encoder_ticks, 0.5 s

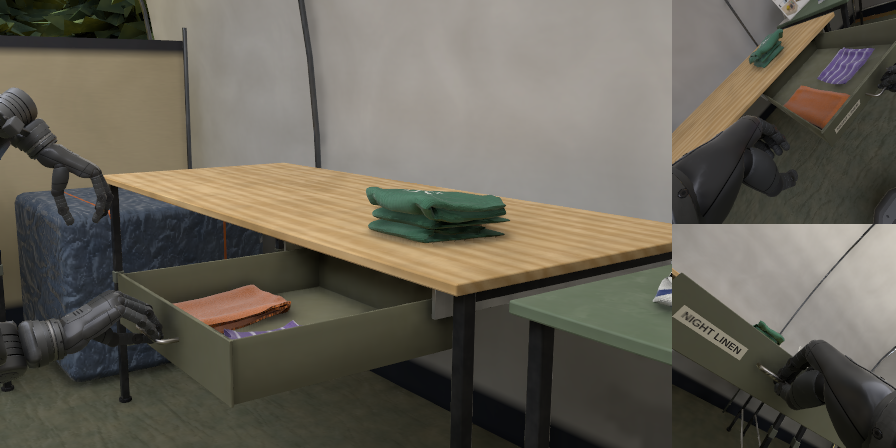R joints 3 48 -66 104 -90 -71 124, 372 -219 688, 85 -1 -53, 53 1 85, 0, tips 16 41 123, 22 49 125, 6 48 123, -12 52 121, -28 52 110. L joints 39 38 -54 140 25 -92 53, 361 83 830, 3 -7 -100, -94 33 -5, 31, tips 15 -24 124, 21 -70 125, 4 -70 125, -12 -70 122, -27 -72 109. Torso joints 232. Base. Camera -1 -1321 1062, 54 83 -18, 84 -55 0
2087,2594,1295,3232,1023,1238,3460,0,16,41,123,22,49,125,6,48,123,-12,52,121,-28,52,110,2497,2483,1438,3644,2331,1006,2652,31,15,-24,124,21,-70,125,4,-70,125,-12,-70,122,-27,-72,109,232,0,0,2048

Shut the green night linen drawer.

2103,2587,1305,3225,1039,1256,3469,0,21,79,99,18,28,114,5,44,121,-11,46,119,-27,47,108,2497,2483,1438,3644,2331,1006,2652,31,15,-23,124,21,-70,125,4,-69,125,-12,-70,122,-27,-72,109,232,0,0,2048
